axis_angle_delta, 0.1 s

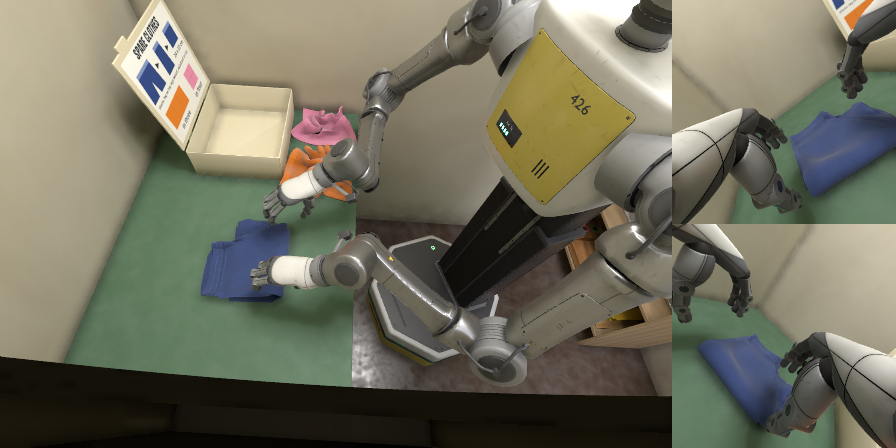R 572 -156 898, 29 1 -96, 96 2 29, 74, tips 11 6 134, 25 96 135, 6 96 135, -11 97 131. L 632 11 900, 28 -11 -95, -89 34 -30, 75, tips 11 -6 134, 25 -97 135, 6 -96 135, -11 -97 131. Base. Camera 609 308 1654, -17 -47 -87, -96 29 3

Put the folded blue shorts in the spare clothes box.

right position: -1.9 0.6 -0.3; rotation: -0.04 -0.49 -0.87 1.2; thumb: 0.0 0.0 0.0; index: 0.0 0.0 0.0; middle: 0.0 0.0 0.0; ring: 0.0 0.0 0.0
left position: -1.7 0.4 -0.4; rotation: 0.04 -0.72 0.69 0.7; gripper: 7.5; thumb: 0.0 0.0 0.0; index: 0.0 0.0 0.0; middle: 0.0 0.0 0.0; ring: 0.0 0.0 0.0
base: 0.0 0.0 0.0
